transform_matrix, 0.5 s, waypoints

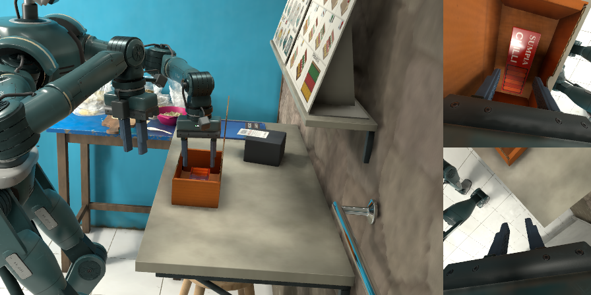R 323 -313 184, 11 -2 -99, 82 -56 10, 30. L 474 -110 73, 5 -1 -100, -99 10 -6, 60. Base. Camera 413 -1416 603, 8 93 -35, 100 -6 7
right matrix: 0.557 0.824 0.106 0.323 0.829 -0.558 -0.016 -0.313 0.046 0.097 -0.994 0.184; gripper: 0.030
left matrix: -0.104 -0.993 0.055 0.474 -0.995 0.103 -0.015 -0.110 0.009 -0.056 -0.998 0.073; gripper: 0.060
base: 0.000 0.000 0.000

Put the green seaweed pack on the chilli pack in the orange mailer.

right matrix: 0.557 0.824 0.106 0.323 0.829 -0.559 -0.017 -0.313 0.045 0.097 -0.994 0.184
left matrix: -0.099 -0.994 0.051 0.474 -0.995 0.098 -0.015 -0.009 0.010 -0.052 -0.999 0.120
